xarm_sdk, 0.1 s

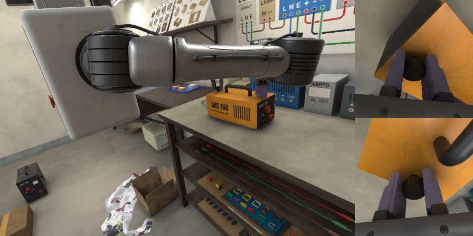R 610 -155 148, 0 0 -100, 72 69 0, 25. L 598 80 148, 0 0 -100, 56 -83 0, 25. Base. Camera -73 -613 395, 47 80 -37, 82 -55 -16
right.set_servo_cartesian([609.8, -155.4, 147.9, -179.9, 0.0, 133.9])
right.set_gripper_position(226)
left.set_servo_cartesian([598.2, 79.9, 148.1, 180.0, 0.1, 33.8])
left.set_gripper_position(226)
base.move(0.0, 0.0, 0.0)

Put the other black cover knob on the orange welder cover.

right.set_servo_cartesian([609.7, -155.5, 148.0, -179.9, 0.0, 126.9])
right.set_gripper_position(325)
left.set_servo_cartesian([598.2, 79.8, 148.2, 179.9, -0.3, 27.1])
left.set_gripper_position(325)
base.move(0.0, -0.1, 0.0)
